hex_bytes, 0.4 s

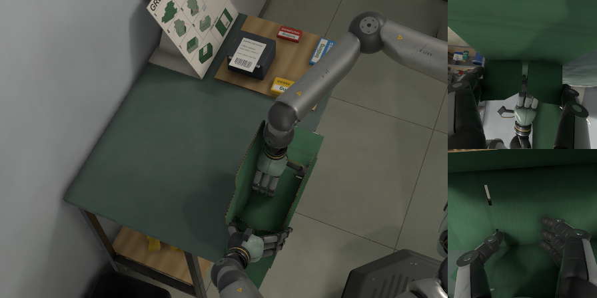R 51 1550 814, -9 100 -2, -40 -5 -92, 63, tips 0 -41 145, 23 39 146, 0 39 146, -23 39 147. L 15 1523 655, 33 57 75, -92 0 40, 126, tips 0 76 144, 23 -70 146, 0 -72 147, -23 -80 142. Base. Camera 2371, -4 86 51, 100 5 0

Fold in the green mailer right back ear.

83680B7598007EB80C6D68007C47FE8008367EB8008297FD80082280080480680280080080015E800800800800814802800800800800800800800800800
